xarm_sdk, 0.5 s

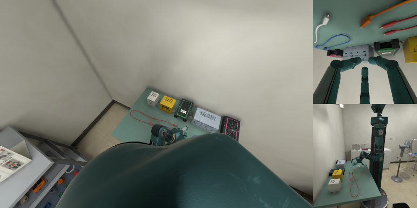R 151 -325 112, 2 -81 -59, 87 -27 41, 22, tips 0 -19 152, 17 10 152, -17 10 152. Base. Head -38 57. Camera 85 -43 784, 43 -33 -84, -61 -79 0
arm.set_servo_cartesian([150.7, -324.7, 112.1, 145.3, 44.2, 46.9])
arm.set_gripper_position(125)
arm.move_thumb(0.0, -19.2, 152.5)
arm.move_index(16.7, 9.6, 152.1)
arm.move_middle(-16.6, 9.6, 152.5)
base.move(0.0, 0.0, 0.0)
head.move(-37.9, 57.0)

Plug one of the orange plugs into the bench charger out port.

arm.set_servo_cartesian([144.3, -299.4, 103.3, 192.3, 52.3, 98.7])
arm.set_gripper_position(127)
arm.move_thumb(0.0, -19.4, 152.6)
arm.move_index(17.0, 9.7, 152.3)
arm.move_middle(-17.2, 9.3, 152.6)
